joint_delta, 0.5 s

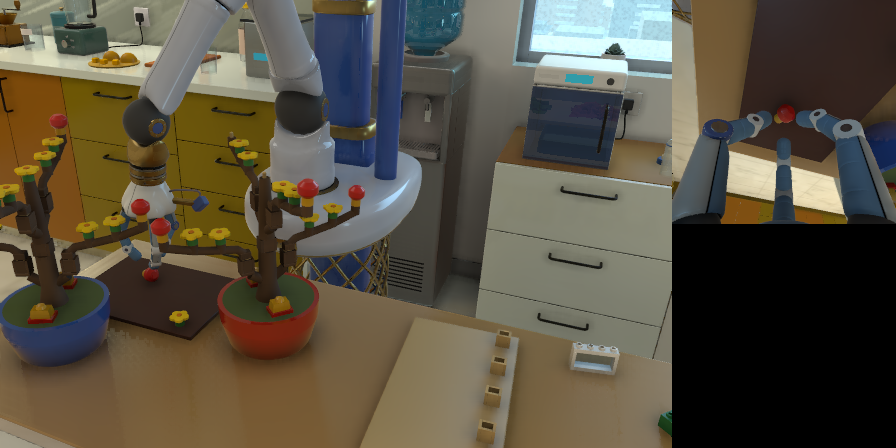R joints -5 25 -23 123 7 33 -14, 423 -129 61, 0 -11 -99, 99 -16 2, 33, tips 0 -24 147, 21 12 146, -21 12 146. Torso joints 503. Base. Camera 1198 559 585, -84 -35 -42, -39 92 1

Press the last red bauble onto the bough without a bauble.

R321544392492395512726499t500501500i500500500m500500500 B500500500
